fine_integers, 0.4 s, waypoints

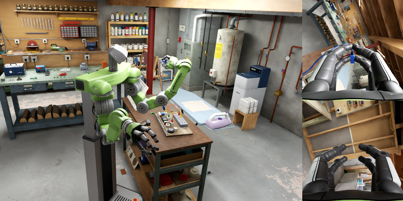R 577 -538 568, 90 -42 -10, 0 -24 97, 30, tips 18 -23 147, 18 23 147, -18 23 147, -18 -23 147. L 253 376 700, -85 52 -7, 20 44 87, 0, tips 19 3 146, 18 -6 146, -18 -10 146, -18 11 146. Base. Camera 871 -1230 1091, -37 84 -39, 91 42 4
57706,-53782,56812,15979,7892,10102,2999,1831,-2322,14669,1842,2277,14674,-1842,2300,14680,-1842,-2274,14683,25266,37640,70015,4564,-17319,-12100,0,1862,331,14613,1842,-555,14609,-1842,-1049,14577,-1842,1060,14555,0,0,0

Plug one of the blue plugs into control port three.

57888,-53698,56612,15990,7906,10096,2999,1831,-2322,14669,1842,2277,14674,-1842,2299,14680,-1842,-2274,14683,25448,37724,70015,4545,-17305,-12099,0,1884,-2675,12506,1842,3620,11370,-1842,3083,11568,-1842,-3034,11619,16,-5,1
